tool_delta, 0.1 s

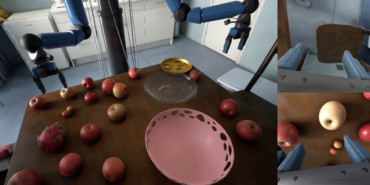R -452 439 574, 8 98 -17, 95 -3 30, 94. L 532 407 822, 0 100 0, 96 0 29, 94. Base. Camera 544, -4 65 76, 100 6 0

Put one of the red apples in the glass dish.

R510448503502501500500 L500500500 B500500500
